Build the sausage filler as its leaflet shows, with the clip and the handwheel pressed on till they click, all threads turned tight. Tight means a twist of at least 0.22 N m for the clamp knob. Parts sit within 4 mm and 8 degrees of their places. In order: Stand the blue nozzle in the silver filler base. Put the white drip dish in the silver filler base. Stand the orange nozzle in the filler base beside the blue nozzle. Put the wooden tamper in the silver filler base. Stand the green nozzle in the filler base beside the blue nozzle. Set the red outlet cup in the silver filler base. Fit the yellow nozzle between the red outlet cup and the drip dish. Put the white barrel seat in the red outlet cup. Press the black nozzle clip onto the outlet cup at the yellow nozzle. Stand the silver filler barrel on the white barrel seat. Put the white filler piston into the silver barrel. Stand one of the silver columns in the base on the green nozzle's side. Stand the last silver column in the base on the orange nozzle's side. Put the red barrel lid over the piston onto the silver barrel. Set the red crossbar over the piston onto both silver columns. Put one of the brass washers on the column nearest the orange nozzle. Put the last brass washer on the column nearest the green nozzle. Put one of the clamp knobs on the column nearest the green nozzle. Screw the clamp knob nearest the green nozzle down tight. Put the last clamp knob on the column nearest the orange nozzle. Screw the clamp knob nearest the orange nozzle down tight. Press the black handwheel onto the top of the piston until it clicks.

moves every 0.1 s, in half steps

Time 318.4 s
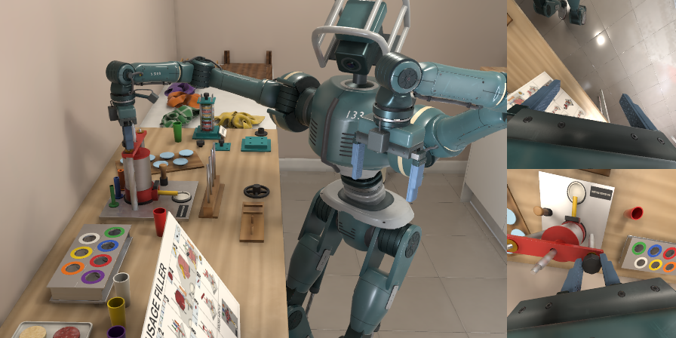C526 R405653595501600499536499407031e455613650 L558617460500600500567500426110e627580482

R501500498500542500500
R500502500500582500500
R500502500500604500500
R500502500503606500500
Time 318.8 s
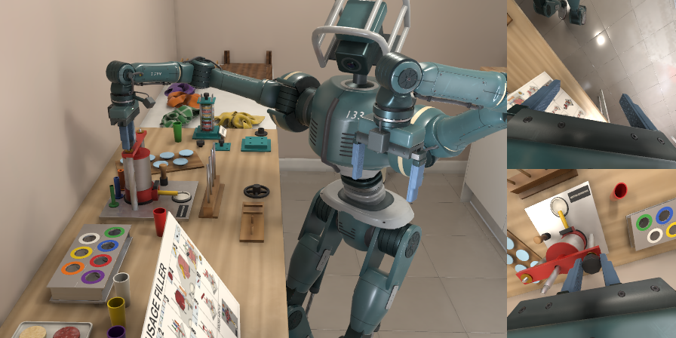C526 R405653595500600499477499403031e455614650 L558617460500600500567500426110e627580482

R500502500503606500500
R502502501503606500500e500494497
R500502503503608500500
R500502503503606500500
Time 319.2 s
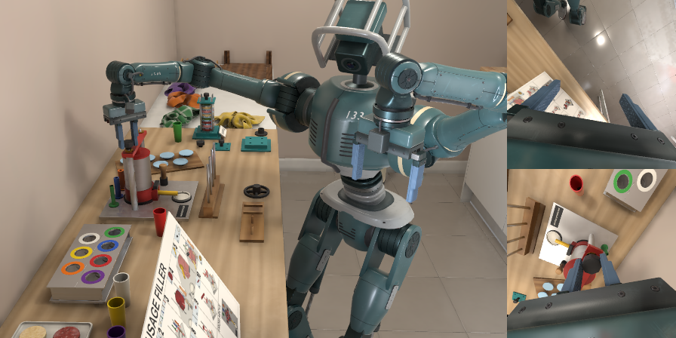C526 R405653594500600499415499447031e455613650 L558617460500600500567500426110e627580482

R502502504503606500500
R502502504501606498500
R502502504502608497500e501492498
R505502504502606497500
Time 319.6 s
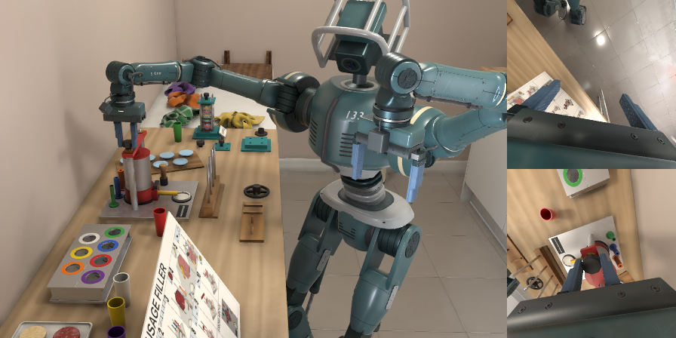C526 R405653594500600499403500523031e455613650 L558617460500600500567500426110e627580482

R505502504502606497500
R505502504502606497500
R505502504502608497500
R508502503502606497500
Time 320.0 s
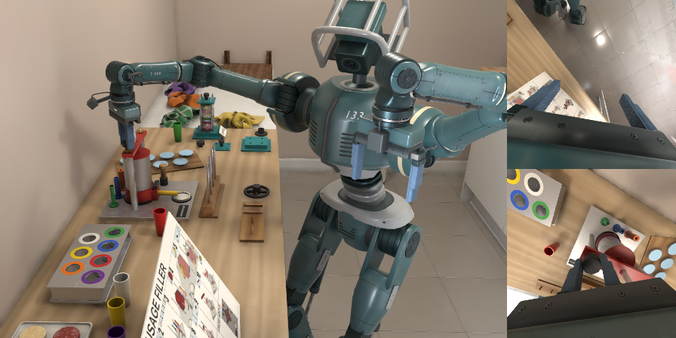C526 R405653594499600499448500585031e455612650 L557617460500600500567500426110e627580482

R508502503501606498500e500494500
R508502503501606496500e503492502
R507502500501608496500
R507502500500606497500
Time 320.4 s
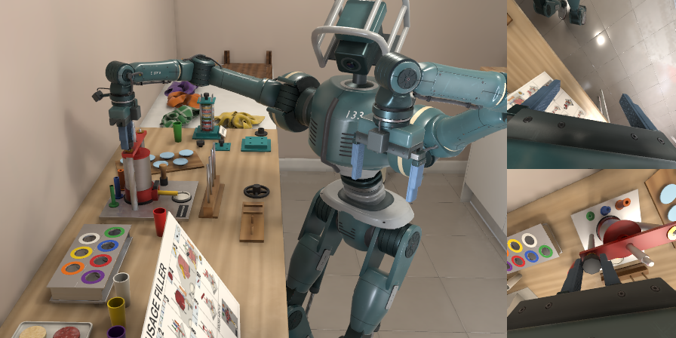C526 R405653595499600499523501597031e455611650 L558617460500600500567500426110e627580482

R507502500500606497500
R508502499500606497500
R508502499500606497500
R507502498500604497500e503494502
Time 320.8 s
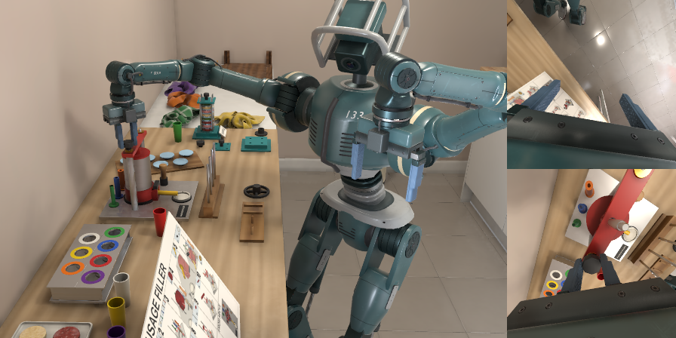C526 R405653595500600500585500553031e455612650 L557617461500600500567500426110e627580482

R507502498500606497500
R505502496500606497500
R505502496501608498500
R505502496500600500510
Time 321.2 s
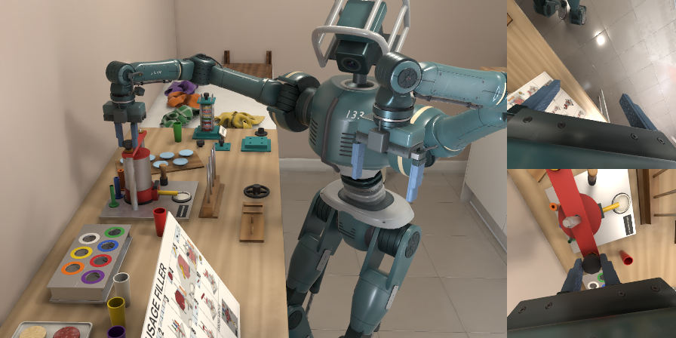C526 R405653595500600500597500478032e455611650 L558617461500600500567500426110e627580482

R504502498498562499500
R501500498
R500498500501504498500
R500500500500494500500
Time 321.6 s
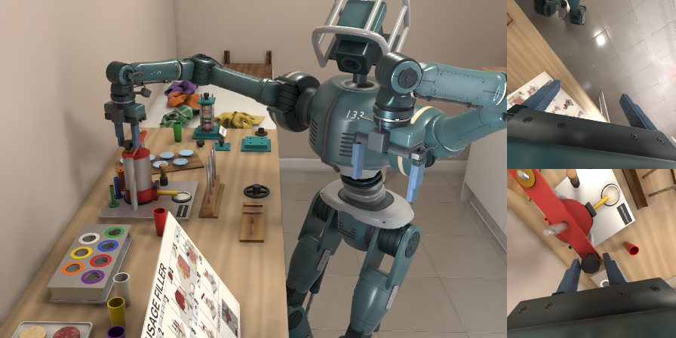C526 R406653595501600500592499460041e455611650 L558617460500600500567500426110e627580482

R500500500500456500500
R500500500500416500500e502498501
R500500500500398500500
R500500500498394499500
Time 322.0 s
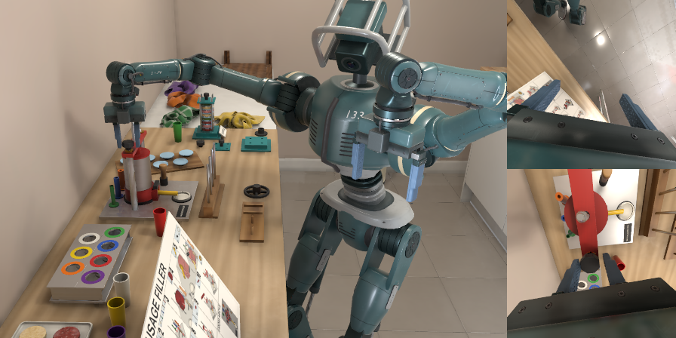C526 R406653595501600500598500519041e455611650 L558617460500600500567500426110e627580482

R500500500498392499500
R499500502500394500500
R500500500499394502500e500496500
R500500500498394499500
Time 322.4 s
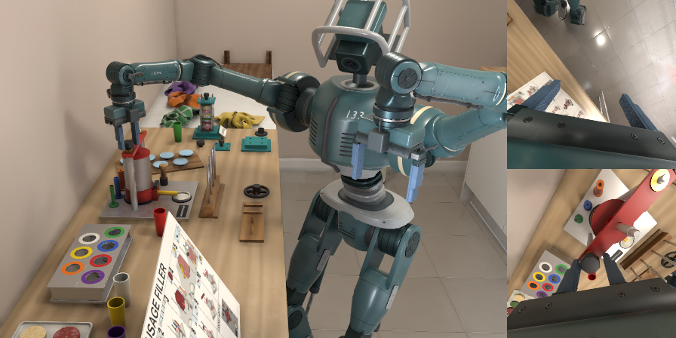C526 R406654595501600499556500583041e455611650 L558617460500600500567500426110e627580482

R500500500498394499500
R500500500500394500500
R500500500499394502500
R500500500497394500500
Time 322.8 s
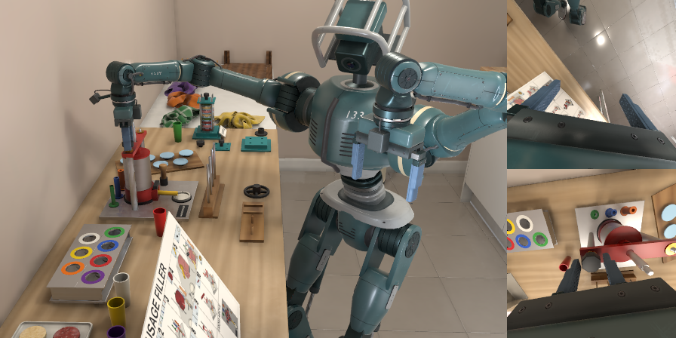C526 R406653595500600499481501598041e455612650 L558617460500600500567500426110e627580482

R500500500498394499500
R498500499500392500500e501494498
R500500500500394500500
R500498500500394500500
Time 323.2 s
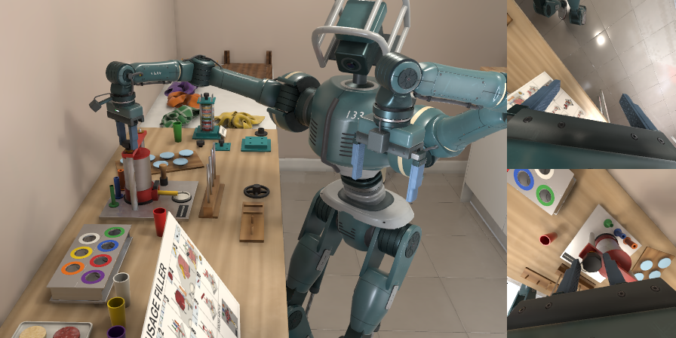C526 R406653595501600500417501556041e455612650 L558617460500600500567500426110e627580482

R500500500498392499500
R500502500498394499500
R500500500500396500500
R500500500499394502500
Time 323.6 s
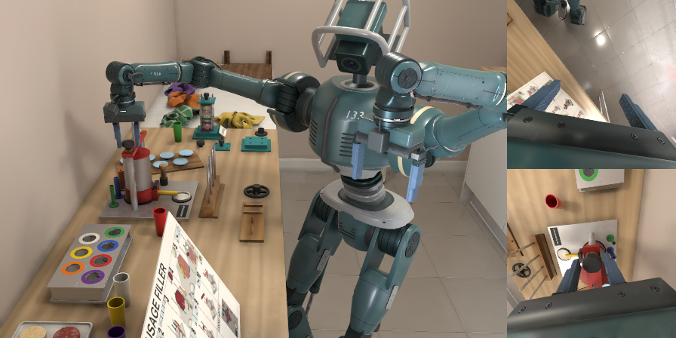C526 R405653595500600500402500481041e455613650 L558617460500600500567500426110e627580482

R500500500498394499500e502498501
R500500500498394499500
R500500500500394500500
R500500500500394500500
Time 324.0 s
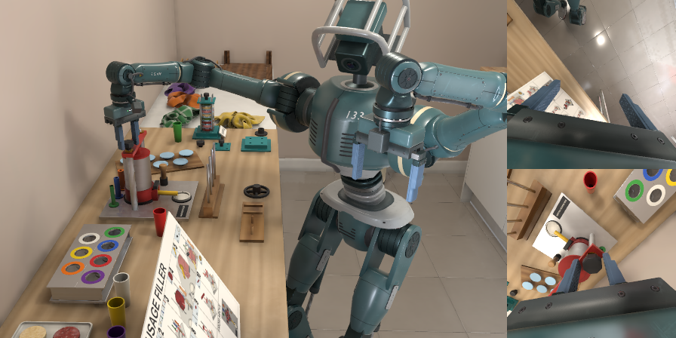C526 R406654595500600500444500417041e455613650 L558617460500600500567500426110e627580482

R500500500498394499500
R500500500498394499500
R500500500500392500500e502496501
R500500500500400500500
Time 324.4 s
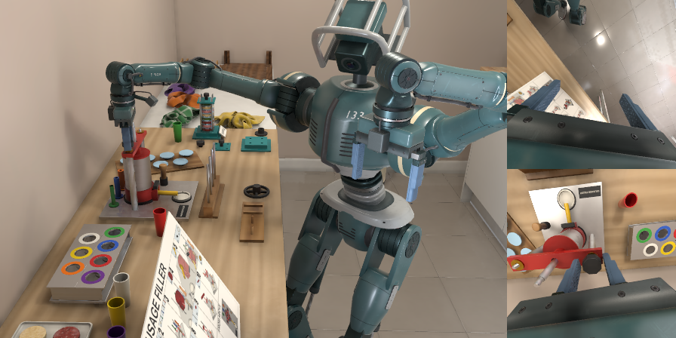C526 R405654595501600500518500402041e455614650 L558617460500600500567500426110e627580482

R500500500500438500500
R500500500500476500500
hold
hold
R500500500500500500460
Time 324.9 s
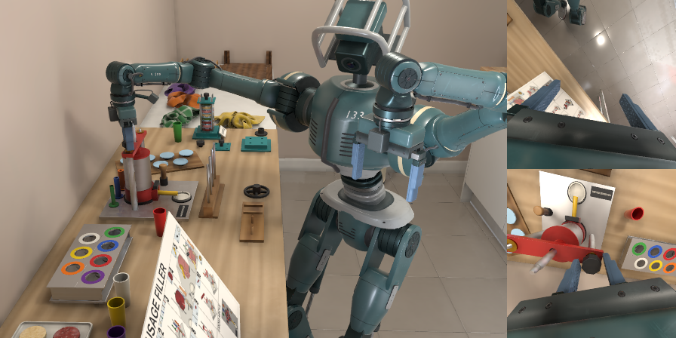C526 R406653595501600500537500407041e455614650 L558617460500600500567500426110e627580482

R500500500500500500460
R500500500500500500462
hold
R501500498500524500500
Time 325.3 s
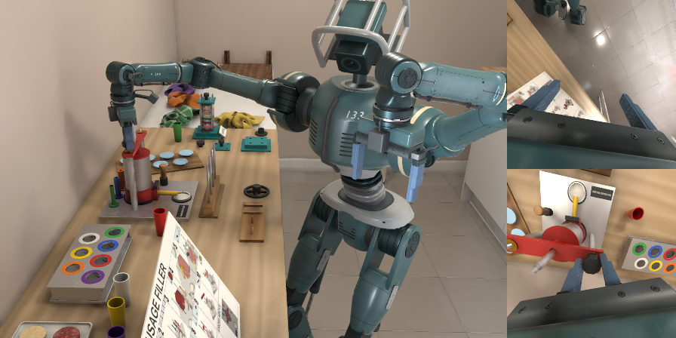C526 R405653595501600500537500407031e455614650 L558617460500600500567500426110e627580482

R501500498500566500500
R500500500500596500500
R500500500500604500500
R500500500502606501500e502494501
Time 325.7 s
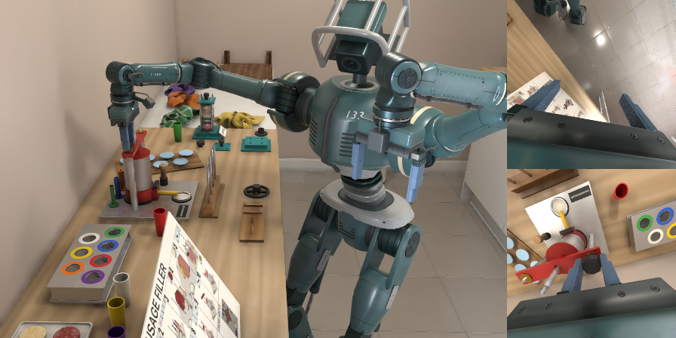C526 R406654595501600499478500402031e454614650 L558617460500600500567500426110e627580482

R500500500502608501500
R502500501502606501500
R500500503503606500500
R500500503503606500500
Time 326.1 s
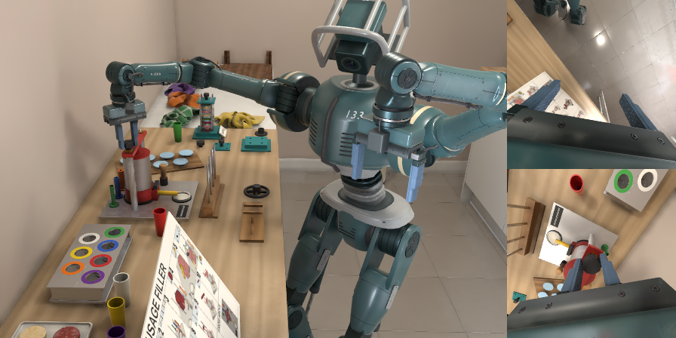C526 R405654594501600499415500447031e455613650 L558617460500600500567500426110e627580482

R502500504503606500500e503494502
R502500504501608498500
R502500504503606500500
R505500504503606500500
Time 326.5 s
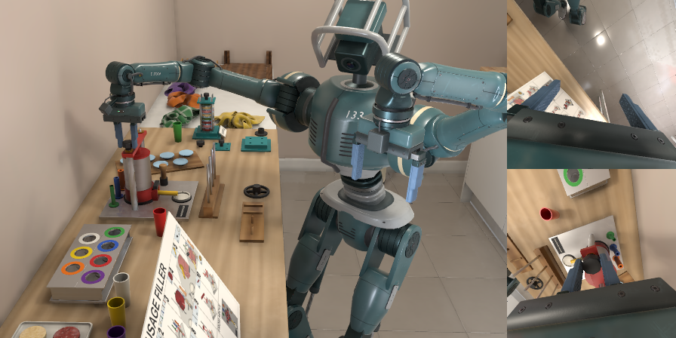C526 R405654594500600499403500522031e455613650 L558617460500600500567500426110e627580482

R505500504501606498500
R505500504501608498500e502494501
R505500504502608497500
R508500503502606497500
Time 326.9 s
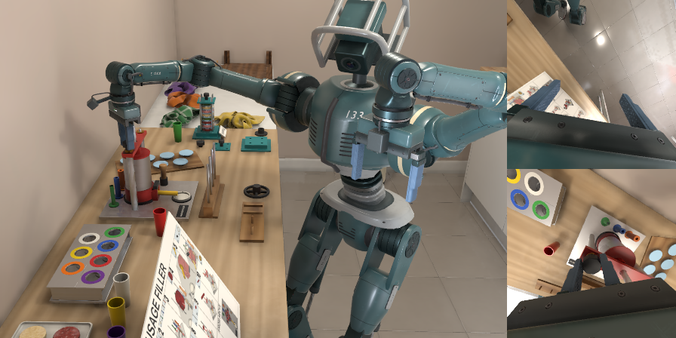C526 R405654594500600499447501585031e455612650 L557617460500600500567500426110e627580482

R508500503501606498500
R509500501501606498500
R509500501502606497500
R507500500502606497500e503494500
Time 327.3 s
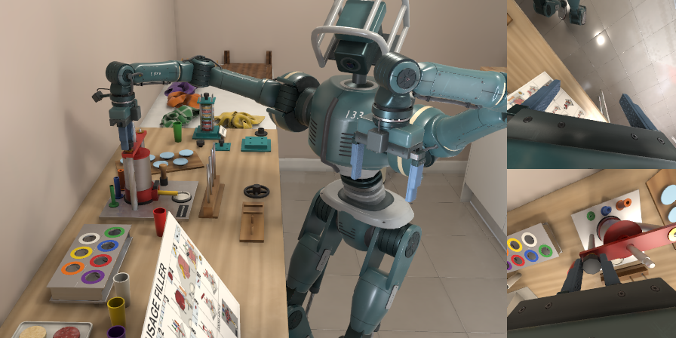C526 R405654595499600499522501597031e455612650 L557617460500600500567500426110e627580482

R508500499501606498500
R508500499500604497500
R508500499500606497500
R507500498500608497500e500494497
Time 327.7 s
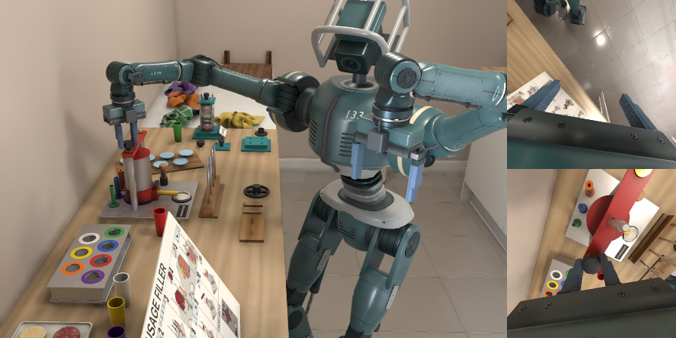C526 R405654595499600499585501553031e455612650 L557617461500600500567500426110e627580482

R507500498500606497500
R505500496500606497500
R505500496500606497500
R505500496500582497510
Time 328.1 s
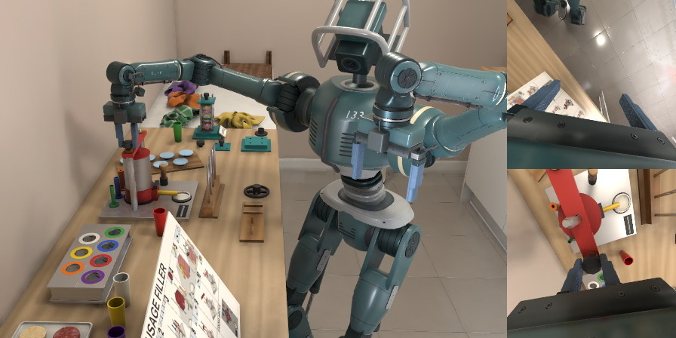C526 R405654595500600500597500477031e455611650 L558617461500600500567500426110e627580482

R502500497500540497500
R501500498
hold
R500500500500476500500
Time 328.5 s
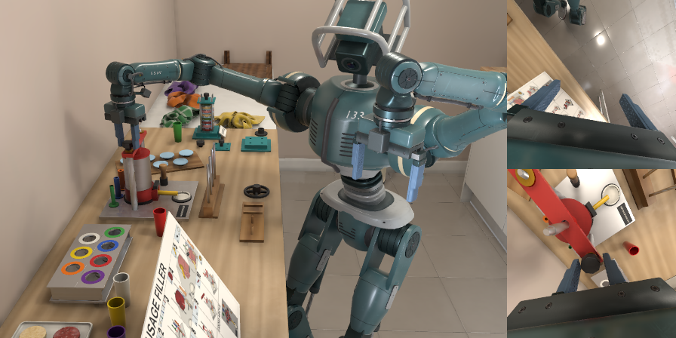C526 R405654595501600499592499460041e455611650 L558617460500600500567500426110e627580482

R500500500500434500500e502496501
R500500500500404500500
R500500500498394499500
R500502500498394499500
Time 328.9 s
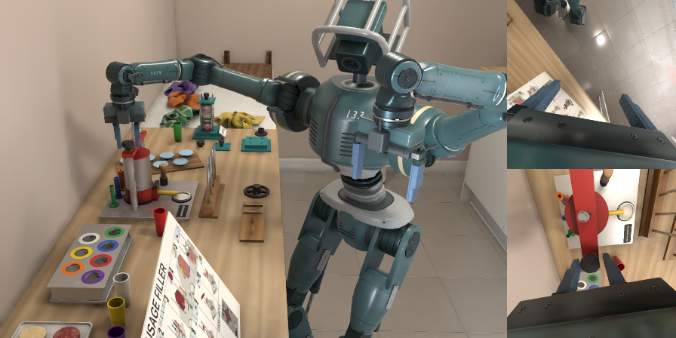C526 R406654595501600500598499520041e455611650 L558617460500600500567500426110e627580482

R500500500499394502500
R500500500499394502500
R500500500500394500500e500496497
R500500500500394500500
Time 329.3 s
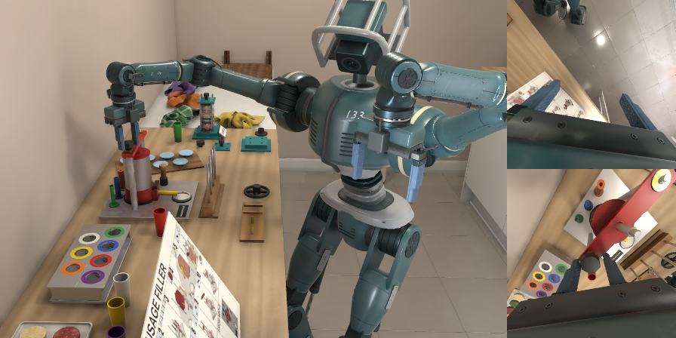C526 R405654595501600500556500583041e455612650 L558617460500600500567500426110e627580482

R500498500498394499500
R500500500498394499500
R500500500500394500500
R500500500500394500500
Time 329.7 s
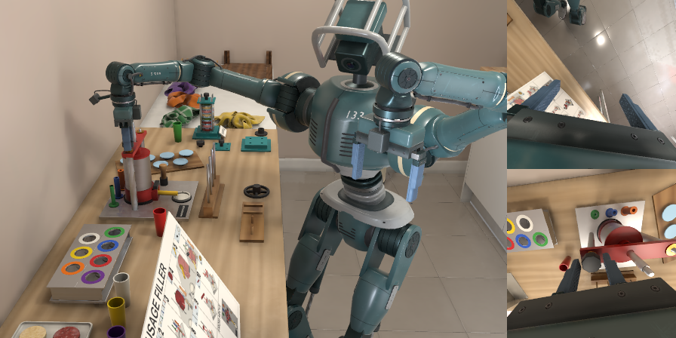C526 R405654595501600500481500598041e455612650 L558617460500600500567500426110e627580482

R500500500498394499500e502498501
R500500500498392499500
R500500500499392502500
R500502500499394502500
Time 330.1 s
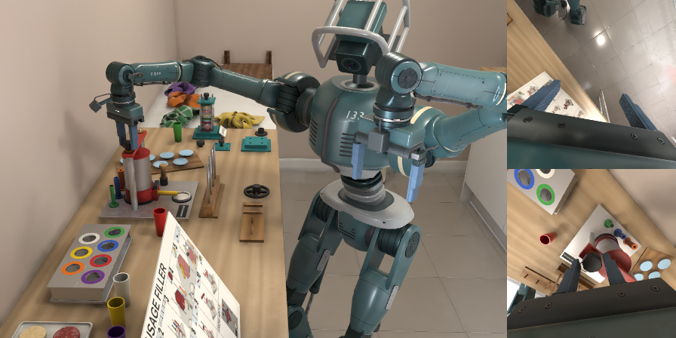C526 R406654595501600500417501555041e455613650 L558617460500600500567500426110e627580482

R500500500498394499500
R500500500498392499500
R500500500500394500500e502496501
R500500500500394500500
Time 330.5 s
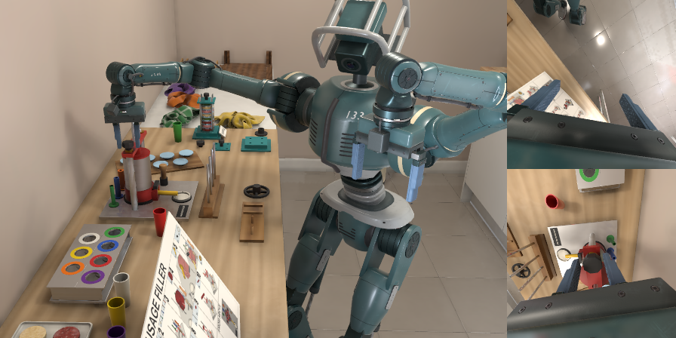C526 R406654595501600499402500481041e455613650 L558617460500600500567500426110e627580482

R500498500500394500500
R500500500500394500500
R500500500498392499500
R500500500498394499500
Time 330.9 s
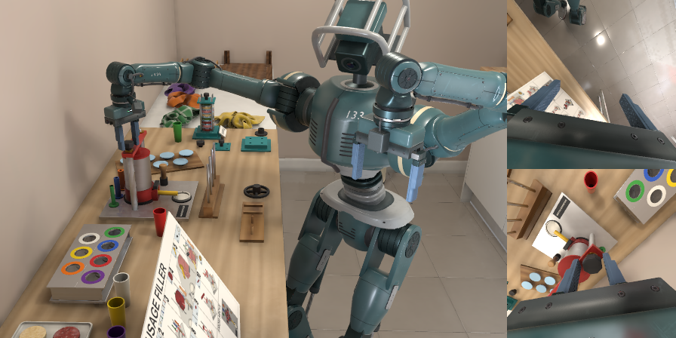C526 R406654595501600500445500417041e455614650 L558617460500600500567500426110e627580482

R500500500500396500500e502498501
R500502500500394500500
R500500500498392499500
R500500500498416499500
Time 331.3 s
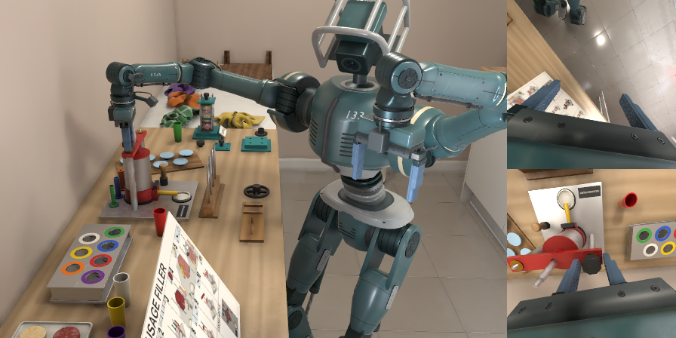C526 R406654595501600499520499402041e455614650 L558617460500600500567500426110e627580482

R500500500500460500500
hold
hold
R500500500500500500460
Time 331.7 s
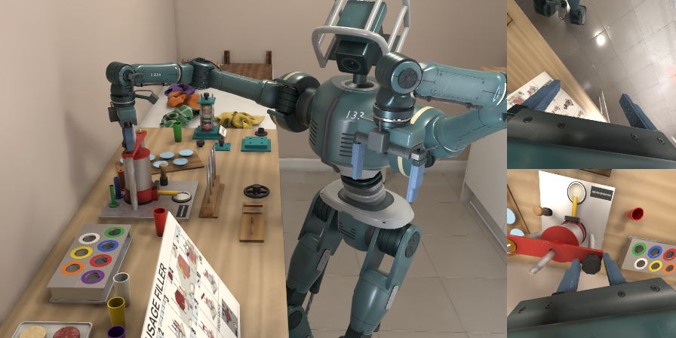C526 R406654595501600500537499407041e454614650 L558617460500600500567500426110e627580482

R500500500500500500460
R500500500500500500464
hold
R500500500500508500500
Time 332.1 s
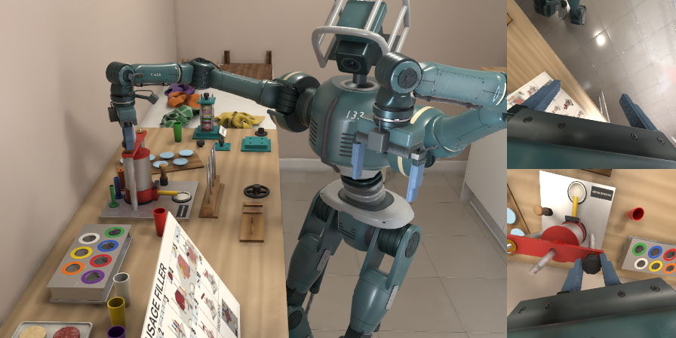C526 R406654595501600500537500407031e454614650 L558617460500600500567500426110e627580482

R500500500500544500500
R500500500500582500500
R500500500500602500500e502492501
R500500500502606501500
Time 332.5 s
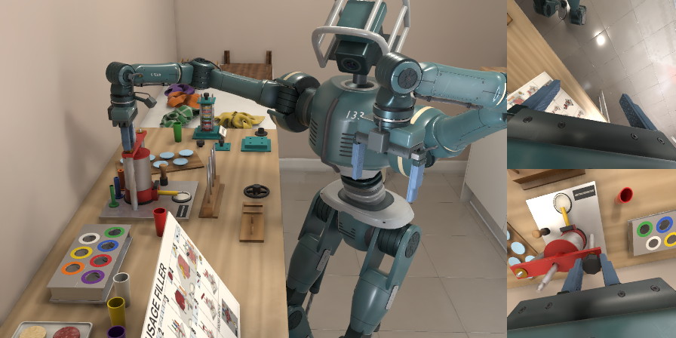C526 R406654595501600499488499401030e455614650 L558617460500600500567500426110e627580482

R500500500502608501500
R500500500502606501500
R500500503503606500500
R500500503503606500500
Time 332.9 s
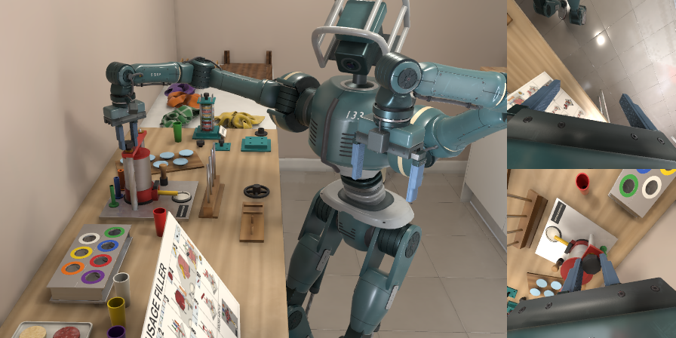C526 R405654594500600499421500439030e455614650 L558617460500600500567500426110e627580482

R500500503503606500500e503494502
R502500504503606500500
R502500504503606500500
R504500505504608498500
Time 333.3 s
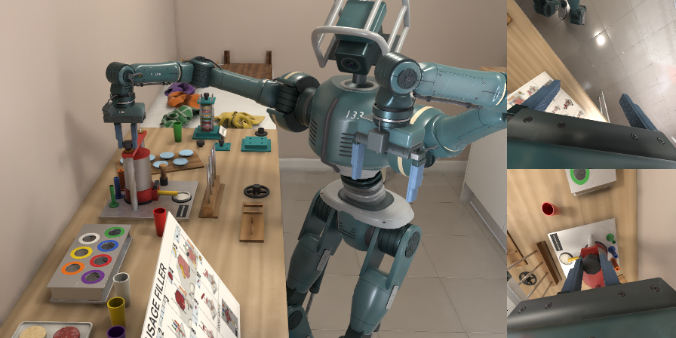C526 R405654594500600498401500512030e455613650 L557617460500600500567500426110e627580482

R505500504502606497500
R505500504502606497500e501494498
R506500505502606497500
R508500503502608497500
